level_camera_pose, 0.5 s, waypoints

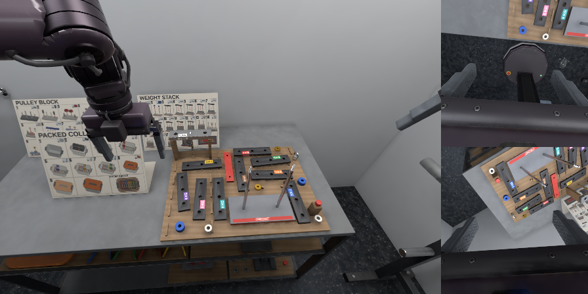R 393 229 266, -20 94 29, -93 -28 25, 110. L -195 317 303, 0 100 0, 100 0 7, 110. Base. Camera 763, 0 70 72, 100 0 0
R598557316480594529407472525110 L451579326500600500600500507110 B500500500

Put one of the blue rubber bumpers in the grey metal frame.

R601570316462586533409458505110
